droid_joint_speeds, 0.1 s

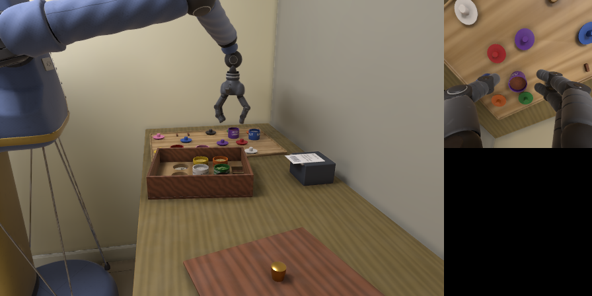R joints 105 8 -115 78 -71 20 19, 858 62 108, -1 -1 -100, -78 62 0, 71, tips 0 -48 176, 15 46 178, -15 46 178. Torso joints 670. Base. Camera 386 -1275 475, 29 90 -34, 95 -30 1

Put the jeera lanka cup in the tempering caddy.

[-0.14, -0.10, 0.04, -0.21, 0.04, -0.05, 0.20, 0.53, 0.000, 0.000, 0.000, 0.000, 0.000, 0.000, 0.000, 0.000, 0.000, 0.000, 0.000, 0.000, 0.00]
